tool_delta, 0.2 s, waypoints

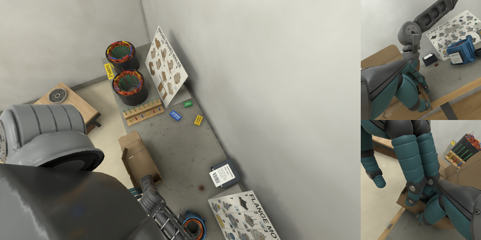R -166 907 -35, 10 98 -18, -49 21 85, 5, tips 14 34 124, 22 52 124, 4 54 123, -12 55 120. L -225 847 -85, 47 88 8, -80 46 -39, 50, tips 15 -15 125, 21 -79 125, 4 -79 126, -13 -80 122. Base. Head 55 69. Camera 930, 0 93 36, 100 0 0

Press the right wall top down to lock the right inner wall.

R501498508501500500495t503520492i498491496m500498499r500500500 L500501499500500500501t500500500i500500500m500500500r500500500 B500500500
